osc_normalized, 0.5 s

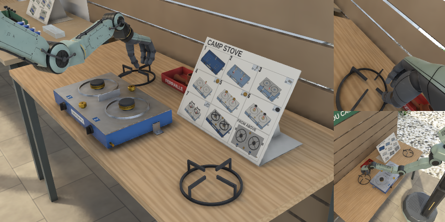R 814 299 909, 8 2 -100, 97 22 9, 24, tips 19 35 149, 27 78 150, 5 78 149, -16 79 146. Base. Camera -80 -1112 1558, 52 71 -47, 79 -61 -6

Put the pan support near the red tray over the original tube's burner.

[0.006, 0.003, -0.114, 0.000, 0.001, -0.014, 0.74, 0.001, 0.034, 0.000, 0.000, -0.026, 0.000, 0.003, -0.023, -0.003, 0.000, -0.037, 0.000, 0.000, 0.000, 0.000]
